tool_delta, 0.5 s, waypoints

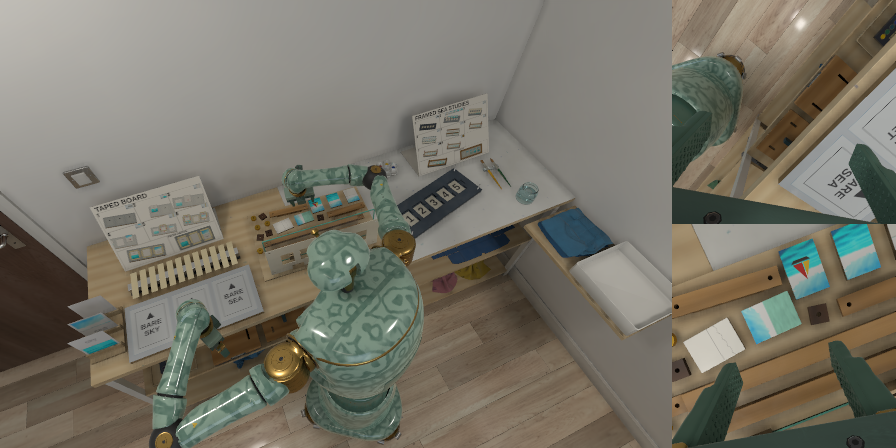R -150 1190 958, 4 95 30, 98 -10 19, 70. L -401 1167 375, -1 100 0, -76 -1 65, 110. Base. Camera 1382, -1 82 58, 100 1 0

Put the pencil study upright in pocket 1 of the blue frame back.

R496435577489473603499 L500500500 B500500500
